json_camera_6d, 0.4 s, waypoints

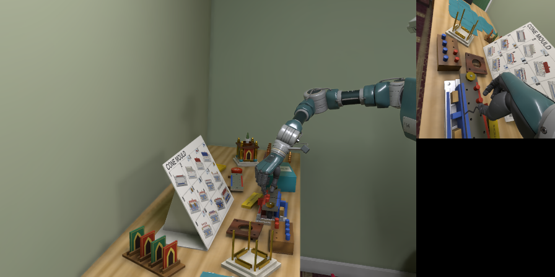R 225 195 1419, -3 97 24, -79 12 -60, 11, tips 15 29 124, 15 65 125, 7 43 74, -10 40 66, -21 39 60. Base. Camera 617, 3 -97 -24
{"arm": {"position": [0.225, 0.195, 1.419], "rotation": [0.609, 0.205, -0.767, -0.793, 0.125, -0.596], "gripper": 0.011, "thumb": [0.015, 0.029, 0.124], "index": [0.015, 0.065, 0.125], "middle": [0.007, 0.043, 0.074], "ring": [-0.010, 0.040, 0.066], "little": [-0.021, 0.039, 0.060]}, "base": [0.000, 0.000, 0.000]}

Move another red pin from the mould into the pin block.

{"arm": {"position": [0.225, 0.211, 1.422], "rotation": [0.602, 0.206, -0.771, -0.798, 0.117, -0.591], "gripper": 0.004, "thumb": [0.015, 0.033, 0.124], "index": [0.015, 0.060, 0.125], "middle": [0.007, 0.044, 0.074], "ring": [-0.010, 0.040, 0.065], "little": [-0.021, 0.039, 0.060]}, "base": [0.001, -0.001, -0.001]}
